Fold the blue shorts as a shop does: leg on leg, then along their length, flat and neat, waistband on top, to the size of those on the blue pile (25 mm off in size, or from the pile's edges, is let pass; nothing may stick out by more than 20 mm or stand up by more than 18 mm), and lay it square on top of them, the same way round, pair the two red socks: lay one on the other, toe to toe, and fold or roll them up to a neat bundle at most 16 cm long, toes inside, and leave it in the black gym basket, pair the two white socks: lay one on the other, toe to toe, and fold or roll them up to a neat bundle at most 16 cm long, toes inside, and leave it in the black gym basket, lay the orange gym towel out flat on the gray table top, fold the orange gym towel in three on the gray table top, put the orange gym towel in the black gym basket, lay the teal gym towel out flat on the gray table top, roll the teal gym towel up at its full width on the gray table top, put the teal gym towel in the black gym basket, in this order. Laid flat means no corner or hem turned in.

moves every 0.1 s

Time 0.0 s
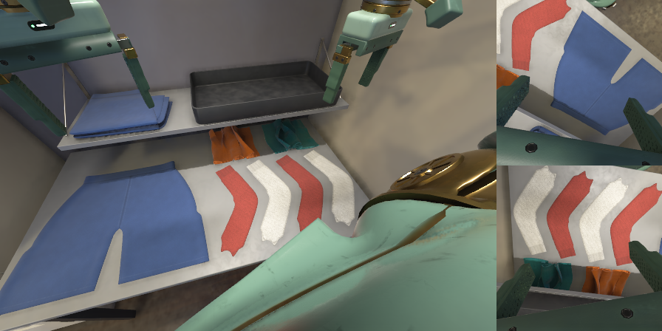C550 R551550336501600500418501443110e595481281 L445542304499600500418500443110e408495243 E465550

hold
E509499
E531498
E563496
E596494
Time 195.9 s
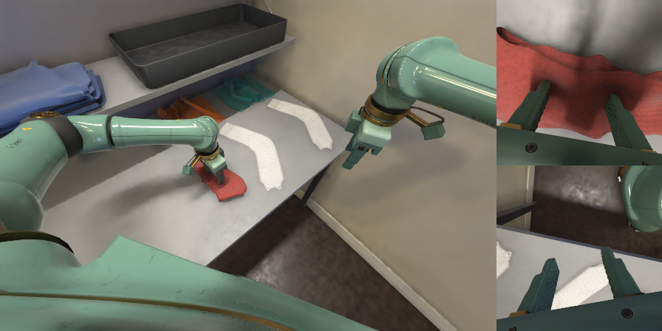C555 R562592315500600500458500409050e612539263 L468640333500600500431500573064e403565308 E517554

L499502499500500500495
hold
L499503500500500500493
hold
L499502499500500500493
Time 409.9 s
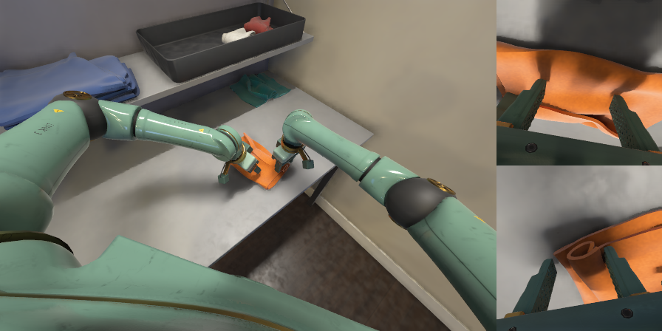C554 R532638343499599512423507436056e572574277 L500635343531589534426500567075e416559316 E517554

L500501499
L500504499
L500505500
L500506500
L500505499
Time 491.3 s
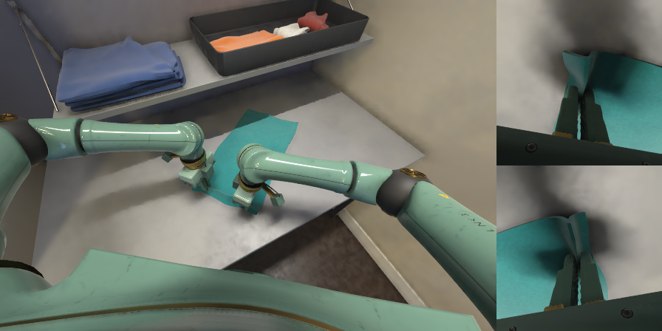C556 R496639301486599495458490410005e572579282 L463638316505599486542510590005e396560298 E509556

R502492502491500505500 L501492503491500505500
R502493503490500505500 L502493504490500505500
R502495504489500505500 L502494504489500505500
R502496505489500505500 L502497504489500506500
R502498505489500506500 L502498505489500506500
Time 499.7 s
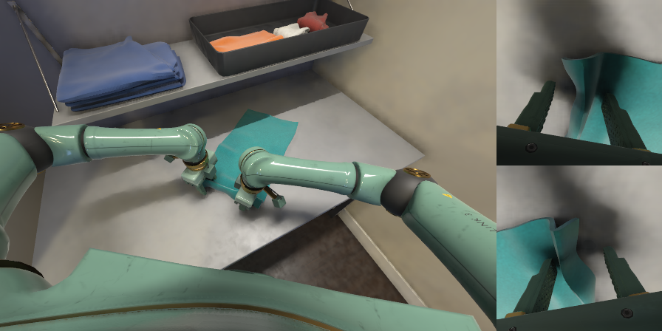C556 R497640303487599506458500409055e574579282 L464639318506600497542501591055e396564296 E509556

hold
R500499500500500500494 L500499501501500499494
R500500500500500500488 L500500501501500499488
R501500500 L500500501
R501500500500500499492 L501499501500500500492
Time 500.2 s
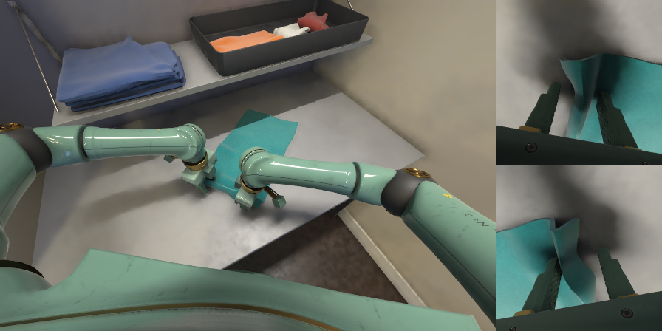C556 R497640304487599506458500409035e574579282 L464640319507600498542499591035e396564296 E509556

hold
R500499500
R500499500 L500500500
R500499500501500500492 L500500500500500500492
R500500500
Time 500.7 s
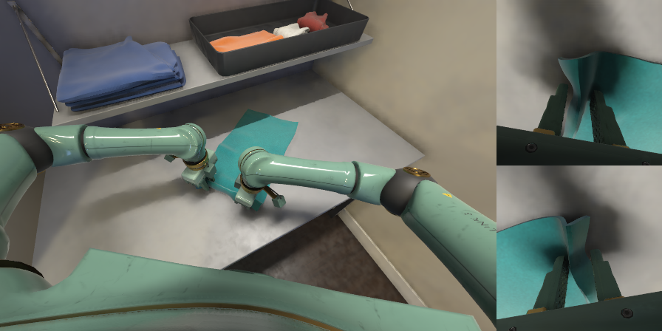C556 R497640304488599506458501409027e573579282 L465640319507600498542499591027e396564296 E509556

R500500500 L500499500
hold
hold
R500499500500500500491 L501500500500500500491
hold
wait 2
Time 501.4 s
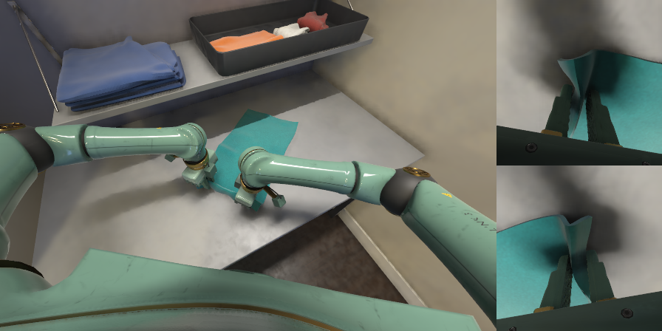C556 R497640304488599506458501409018e573579282 L465639320507600497542500591018e396564296 E509556

R500500500500500500491 L500500500500500500491
R500500500500500500491 L500500500500500500491
R500500499500500500503 L500499499500500500503
R500500499500500500497 L500499499500500500497
L500499500500500500495
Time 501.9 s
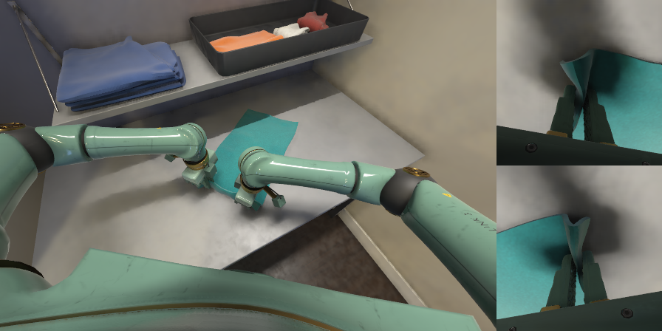C556 R497640304488599506458501409006e573579282 L465639319507600497542500591006e396564296 E509556

hold
L500500500
hold
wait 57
R498498495 L498498495
R496497490500500501500 L495497490
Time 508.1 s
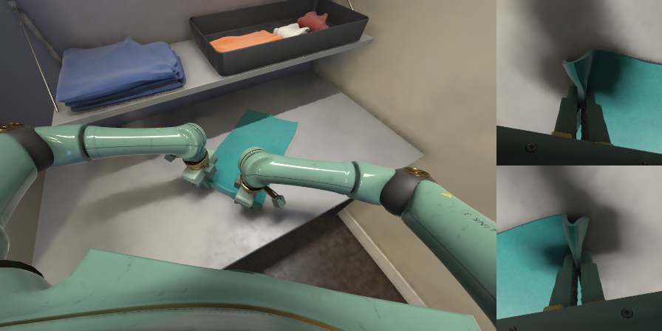C556 R497640303488599506458501409006e573579282 L464639319507600497542500591007e395564296 E509556

R494497486 L493497486
R493498484 L493497483
R492498482 L492498481
R492499481 L492499480
R491499481 L491499480
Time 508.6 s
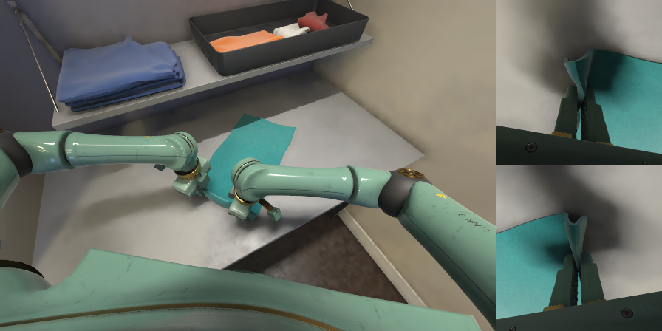C556 R493639294487599506458500409006e572580282 L460638310507600498542499591007e390563292 E509556

R491499481499500500500 L491500480
R492500481 L492500481
R492500483 L493499483
R493499486 L493499485
R495499488 L494500488
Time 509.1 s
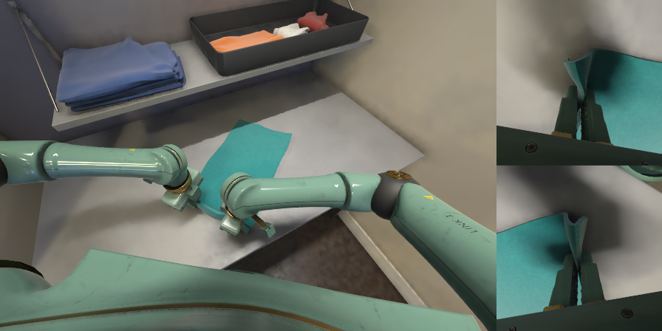C556 R489639285487599506458500409006e568581282 L456638300507600498542499591007e384562287 E509556

R497500493
hold
hold
L500499499
L500499499
hold
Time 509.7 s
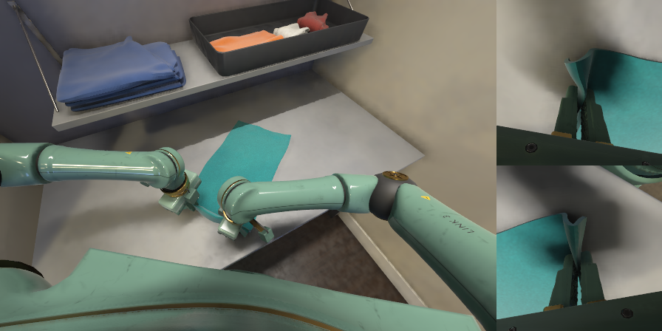C556 R488639284487599505458499409006e567582282 L455638299507600497542500591007e383562286 E509556

hold
R501496501499500501500 L501497501498500501500
R502492503497500502500 L501494503496500502500
R502491504495500503500 L502492504495500503500
R502491505493500503500 L502492504494501503500
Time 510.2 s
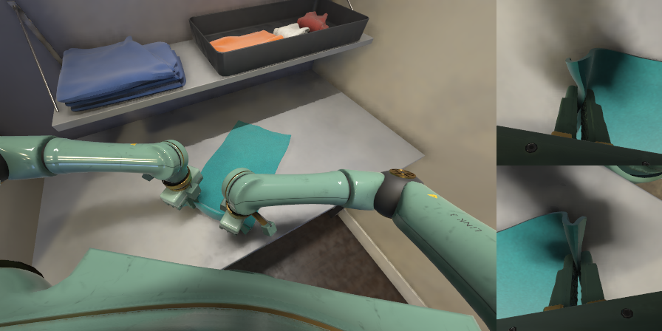C556 R489636285484599500458493410006e569581282 L456635300503600491542507590007e385561289 E509556

R503492507493500503500 L503492506493500503500
R504492507493500503500 L504491507492500504500
R504492508492500504500 L505492508492500504500
R505493510491500504500 L505493510492500504500
R506495511491500504500 L505495512491500504500
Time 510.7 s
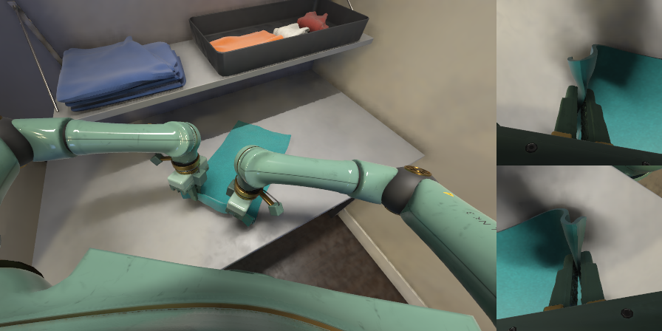C556 R491632290478596485459477412006e573578283 L458631305496597476541523588007e392559296 E509556

R506496512491500505500 L506496513490500504500
R506497513491500505500 L506497513491500505500
R506498513491500505500 L506497513491500505500
R506500512490500504500 L506499513491500504500
R506501512490500504500 L506501512491500504500
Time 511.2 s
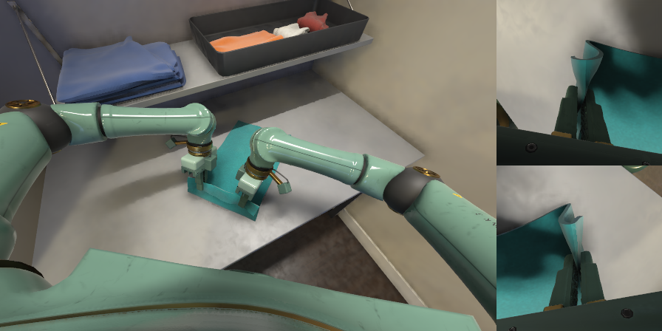C556 R494631297470590468462458418006e575578282 L461631312489590459539542582006e404558304 E509556

R505503511492500504500 L506503511491500504500
R504504510492500504500 L506504511492500504500
R504505509492500504500 L504506510492500504500
R504506508493500504500 L503506508493500504500
R504507507493500503500 L504507507494500504500
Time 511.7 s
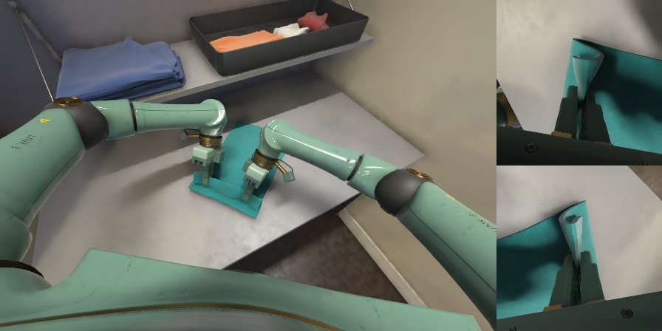C556 R497634303463581455466443426006e573580282 L464633318482582445535557574006e418560308 E509556

R503507507494500503500 L504507507494500503500
R503506506495500502500 L503507506495500502500
R502506504496500502500 L502506504496500502500
R501504502498500501500 L501504502
hold
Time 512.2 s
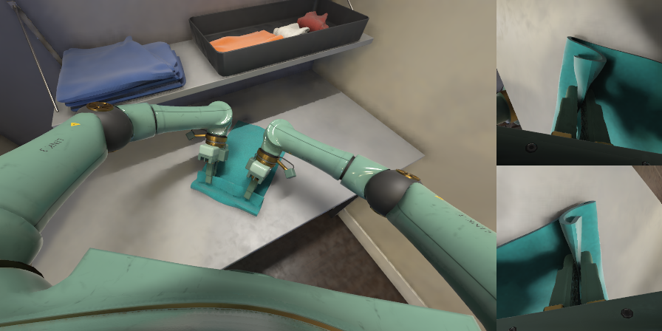C556 R498637305461576449468436430006e568581282 L465637320479576439532564569006e428563309 E509556

hold
hold
hold
R500497499500500500514 L500497499501500500514
R500495499501500499520 L500495500502500499520
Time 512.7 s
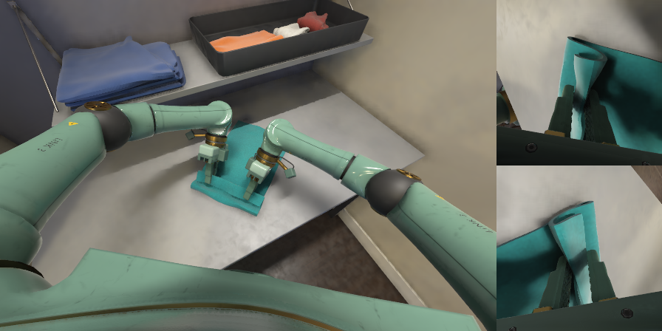C556 R498636305461577449467437430026e569580282 L465636320480577440533563570026e428563309 E509556

R501496503504500498500 L502496503504500498500
R503498508505500498504 L504498507505500497504
R506500511506500497500 L505499511506500497500
R507500513507500496505 L506500513507500497505
R506500512508500496500 L506500512508500497500
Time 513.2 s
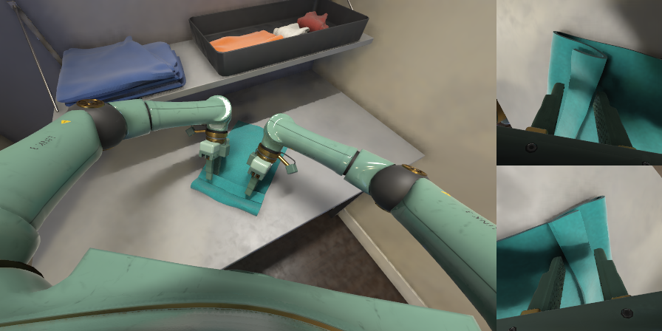C556 R501636311465584458464447423035e570578284 L468635326484584449536553577036e426562309 E509556

R504499509508500497514 L504500509508500496514
R501498503508500497500 L502498504508500496500
R499498498509500496514 L500497499509500496513
R498497495509500496500 L498497495509500496500
R498497494508500496512 L497497493508500496513e477494495
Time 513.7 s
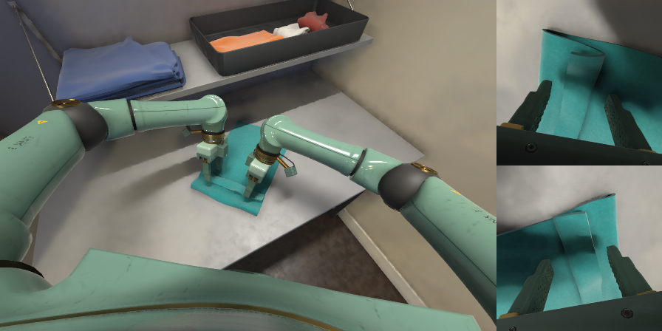C556 R501635311472592472461462416074e574577284 L468635326490593463539537584074e418561308 E509556

R497498494508500496500 L497498493508500496500
R497500494508500496511 L497499494508500496511
R497500493508500496500 L497500494508500497500
R498500494507500497509 L497500494507500497509
R498500494506500497500 L497500494506500497500
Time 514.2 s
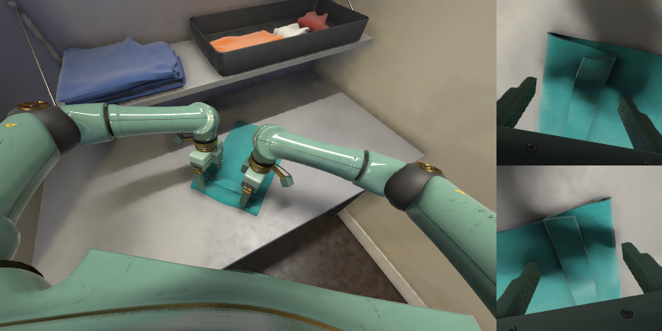C556 R499635308478597486459478412095e576576284 L466634323497597478541522588096e407559305 E509556

R497500494506500497507 L497500494505500497506
R497500495505500498500 L498500494505500497500
R498500495504500498500 L499500495504500498500
L499500497502500499500
hold
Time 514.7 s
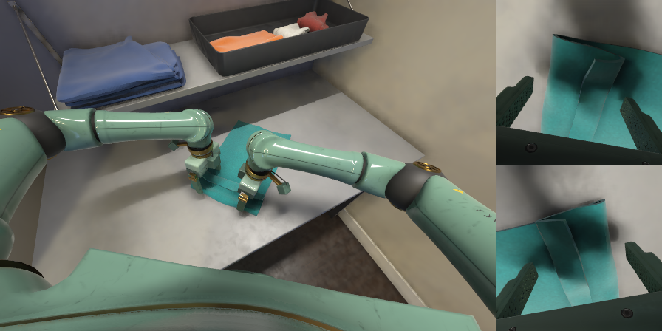C556 R498635306481598493458486410102e575576284 L465635321500599484542514590102e402560302 E509556

hold
hold
hold
R500501499502500499500 L500500499502500499500
R500502499504500498500 L500502499503500498500
R499503498505500498500 L500504499504500498500
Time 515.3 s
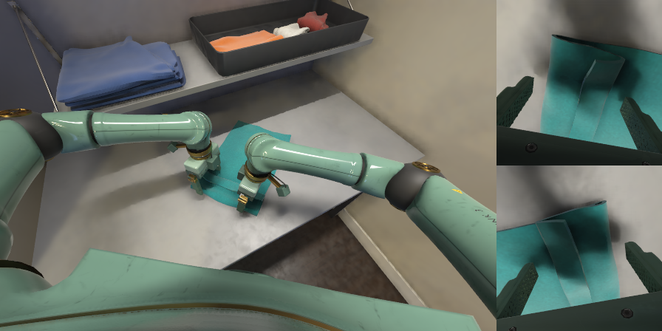C556 R498636306483599497458490410102e575576284 L465635321502599487542511590102e400560301 E509556

R499505499505500498500 L500505499506499498500
R500507499505500498500 L499507499506499497500
R500508498506500497500 L499508498505500497500
R500508499505500497500 L500507498505500498500
R500507499504500498500 L500506499504500498500
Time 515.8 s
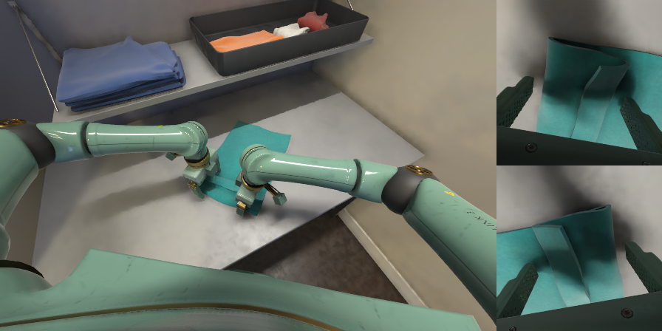C556 R498640305488599506458500409102e574578283 L465639320507600497542500591102e397563298 E509556

R500504499 L500504499
hold
hold
L500500500501500500500
hold
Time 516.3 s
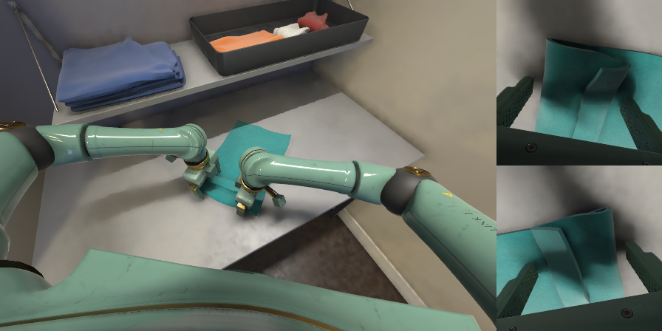C556 R498641305488599507458502409102e574579283 L465640320507600499542498591102e396564297 E509556

hold
R500500499501500500494 L499499498500501500494
R499500498501500500487 L498499497499501501488
R499500496 L497499497
R499499496500500500494 L498499497500500500494
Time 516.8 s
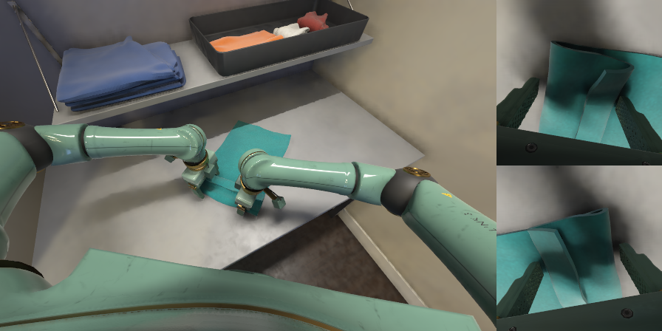C556 R498641304488599508458502409083e574579282 L464640319506600498543499590084e396564297 E509556

R499499497 L499500497
R498500497500500500494 L499500497500500500493
R499500497 L499499497
R499499497500500500494 L499499497500500500494
R499499497 L499500497
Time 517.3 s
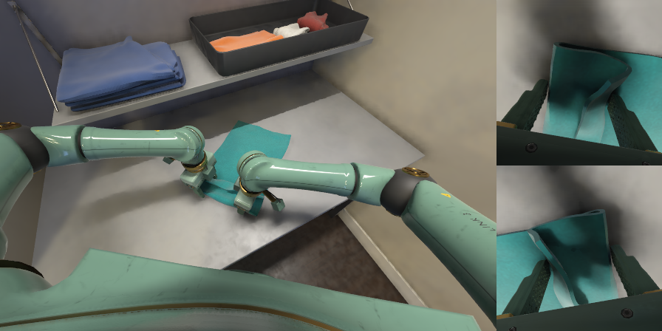C556 R497641303488599508458502409071e573579282 L464640318507600498543499590071e395563296 E509556

R499500496500500500493 L499500496500500500494
R499500496 L499499496
R498500497500500500492 L498499497500500500490
R498499497 L498500497500500500490
R499499497500500500494 L499500497500500500497
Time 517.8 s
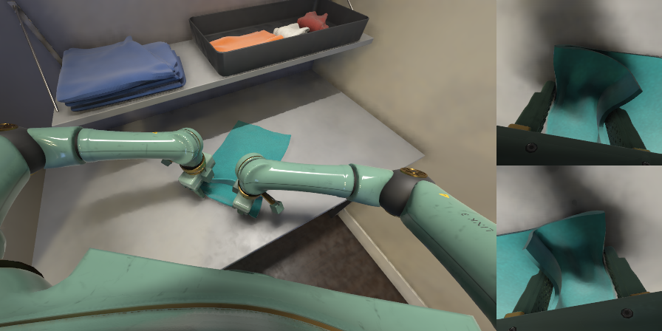C556 R496641301488599508458502409050e573579282 L463640316507600498543499590052e394563295 E509556

R499499497 L499499497
R499500497 L499499497
hold
hold
hold
R500499500500500500503
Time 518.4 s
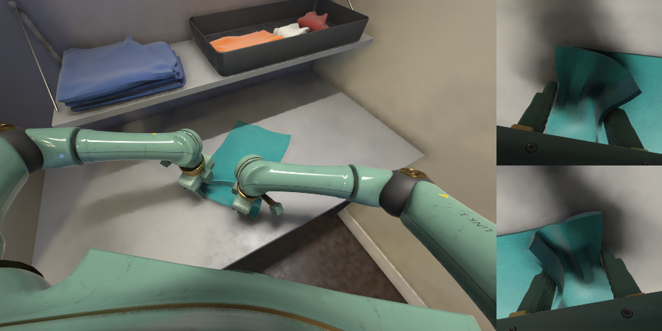C556 R496641300488599508458502409051e573580282 L463640315507600498543499590052e393563295 E509556

R500498499496500501500 L500498499497499501497
R499495499490500504497 L500496499491499504496
R500493500486500506500 L500494500487500506500
R501492501485500507500 L501493501486500507503
R500493501486500507497 L501493500486500507500
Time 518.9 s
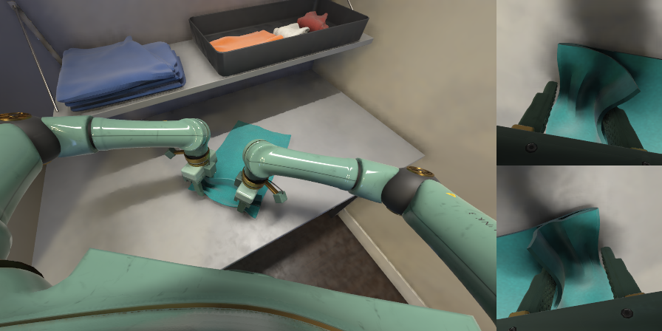C556 R496638300479597487459479411047e574579282 L463637315498598479541520589051e399561300 E509556

R500494501486499507500 L501494501485500507496
R501496502487500506490 L501496503487500506490
R502498504491500505500 L502498504491500504491
R502500504495500503490 L502500505496500502486
R503501504499500500500 L502501504
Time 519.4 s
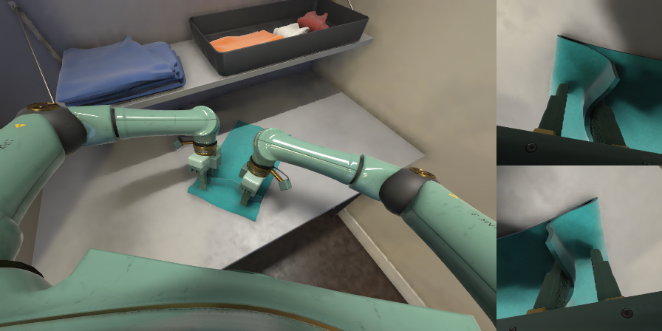C556 R496637302471591471461461416027e574579282 L464636317490592462539538584027e409560305 E509556

R503502505503500498489 L503502504502500499489
R502503505505500498500 L503502505505500498500
R502502505506500498492 L502502505507500497492
R502502504507500497500 L502502505507500497500
R502501504506500497495 L502502504505500498495
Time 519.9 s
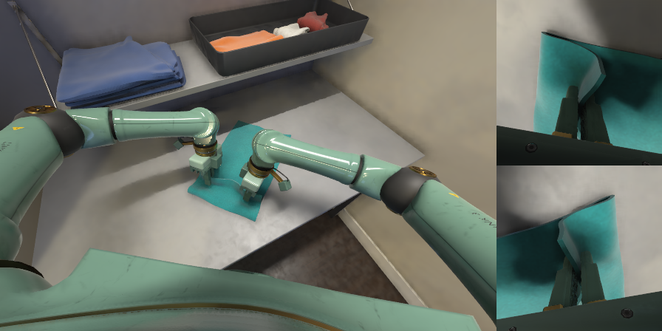C556 R498638305475595480460471413003e575578283 L465638320494596471540529587003e408561304 E509556

R502501503503500498500 L502501503503500498500
R502501502502500499500 L501500502502500499500
L500500500
hold
hold
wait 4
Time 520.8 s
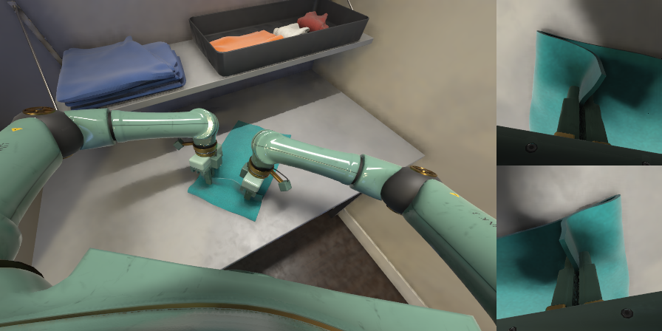C556 R498639306477596482460474412003e575578283 L465638321495596473540526588003e407562304 E509556

R499495499 L500495499501500499500
R499491497502500499500 L499491498502500499500
R499489496 L498488497502500499500
R498488495502500499500e502497501 L499488496502500499500
R498488495503501499500 L498488495503500499500
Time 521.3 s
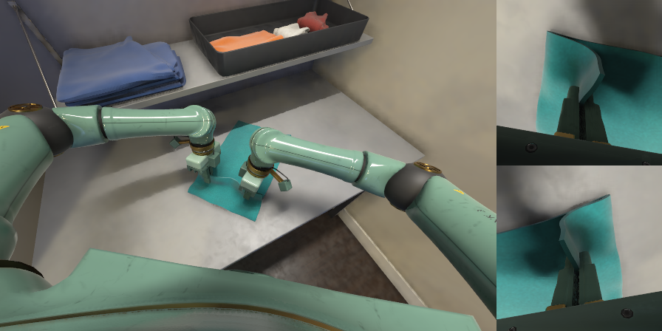C556 R498634304478596485459477412003e576576283 L465634320497597476541523588003e404559303 E509556

R497489494503501499500 L497489493503500499500
R496490491502500499500 L496490491502501499500
R495491489502500499500 L496490490502500499500
R494491487502500499500 L494491487502500499500
R493491485502499498500 L493492484502500499500
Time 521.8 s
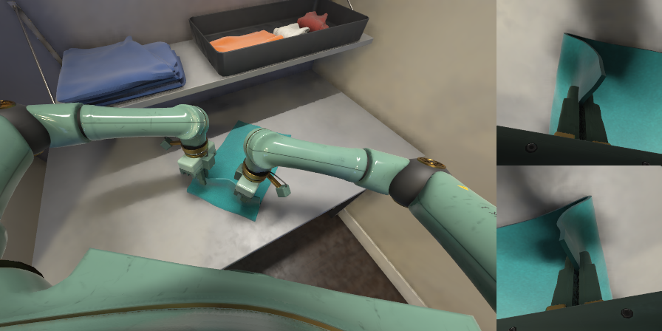C556 R495629299479597490458481411003e576574285 L463628315499598481541518589003e398556300 E509556

R492493482502499498500 L492493482502500499500
R491494482503500499500 L492494482502500499500
R492496482503500499500 L492496482502500499500
R492499482502500499500 L492499482502500499500
R492502482502500499500 L492502482502500499500
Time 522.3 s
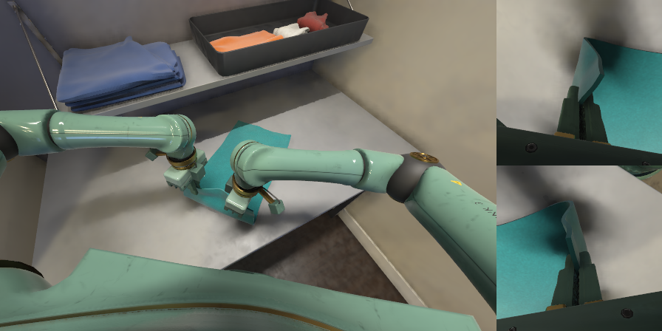C556 R491626290482598494458487410003e572573286 L458626305501599485542513590003e390555295 E509556

R492505482502500499500 L492504482502500499500
R492506483502500499500 L492506482502500499500
R493507484502500499500e491508497 L493507484502500499500
R494508487502500499500 L494508486502500499500
R495509489502500499500 L495509489502500499500
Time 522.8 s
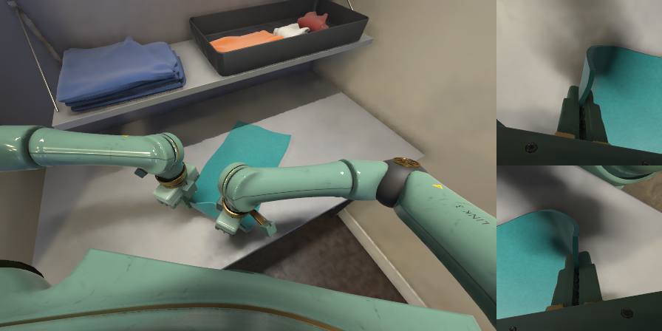C556 R487630281484599498458491410003e568576285 L454630296503599489542509590003e384556289 E509556

R496510490502500499500 L496510491502500499500
R496511491502500499500 L496510492
R497511493 L497511493502500499500
R498511495501500500500 L497511494
R498510496502500500500 L498510495
